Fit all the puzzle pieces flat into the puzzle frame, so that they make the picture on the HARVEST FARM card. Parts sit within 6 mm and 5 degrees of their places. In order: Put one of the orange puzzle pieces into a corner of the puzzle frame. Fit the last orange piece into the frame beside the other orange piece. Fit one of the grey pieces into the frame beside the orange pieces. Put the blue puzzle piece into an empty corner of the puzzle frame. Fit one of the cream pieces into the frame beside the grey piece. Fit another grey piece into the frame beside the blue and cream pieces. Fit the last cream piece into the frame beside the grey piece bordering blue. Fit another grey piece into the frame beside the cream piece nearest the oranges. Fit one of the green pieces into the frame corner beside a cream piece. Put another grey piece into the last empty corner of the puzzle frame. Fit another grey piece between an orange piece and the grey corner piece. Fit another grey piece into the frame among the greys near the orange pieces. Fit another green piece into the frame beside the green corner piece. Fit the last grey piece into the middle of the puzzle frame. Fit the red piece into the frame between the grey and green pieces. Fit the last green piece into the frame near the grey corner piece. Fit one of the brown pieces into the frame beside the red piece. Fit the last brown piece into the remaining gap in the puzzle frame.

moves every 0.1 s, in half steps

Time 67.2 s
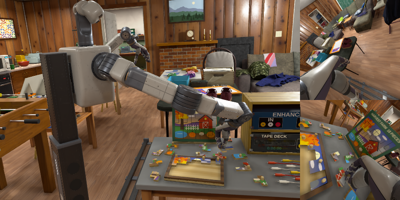C514 R585633531499600500452500587002t516537625i524553626m506555626r490542557l479541552e535556473 L485538682500600500419500442096t515512623i521394624m504394625r487393622l472396602e397535683

R481500474500462500500
R481500471500462500500
R481500471498462501500e505492506
R481500471498462501500
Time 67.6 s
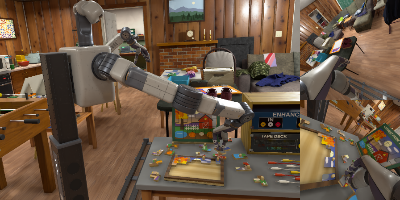C514 R581633525499600499429500571002t516537625i524553626m506555626r490542557l479541552e536556474 L485538682500600500419500442096t515512623i521394624m504394625r487393622l472396602e397535683

R483500473501462502500
R481502471501464502500
R481500471498464501500
R481500471498462501500
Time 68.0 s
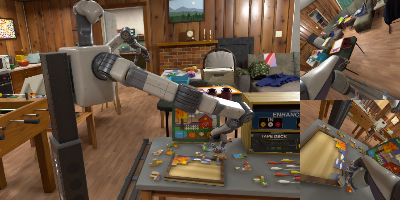C514 R577633519499600499413499549002t516537625i524553626m506555626r490542557l479541552e536555474 L485538682500600500419500442096t515512623i521394624m504394625r487393622l472396602e397535683

R483500473500462500500
R481500471500462500500
R483500470498462501500
R481500471500462503500
